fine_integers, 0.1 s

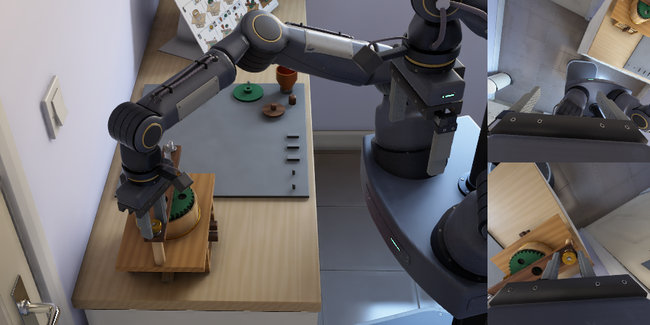R 626 -25 190, -1 0 -100, 69 73 -1, 34. L 268 221 493, 0 0 -100, 0 -100 0, 110. Base. Camera 653 864 1070, -17 -74 -65, -97 25 -4
62557,-2542,19006,-11624,-29124,72,3376,26770,22061,49274,31405,-10,-22,11000,0,0,0

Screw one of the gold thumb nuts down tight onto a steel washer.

62570,-2489,19028,-4093,-31059,-20,3376,26763,22061,49276,31412,-10,-6,11000,-12,-5,1
